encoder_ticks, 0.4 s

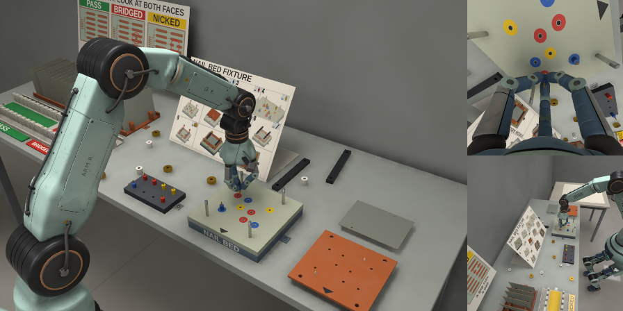R joints 24 21 97 5 52 -130, 441 -200 92, 0 0 -100, -22 97 0, 7, tips 0 -12 146, 9 5 146, -10 5 146. Torso joints 179. Base. Camera -463 -574 853, 76 32 -56, 37 -93 -4
2320,2284,3155,2107,2642,572,7,0,-12,146,9,5,146,-10,5,146,179,0,0,2048

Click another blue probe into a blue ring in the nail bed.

2344,2316,3130,2108,2635,547,0,0,-2,141,-4,-2,138,2,-3,139,179,0,0,2048
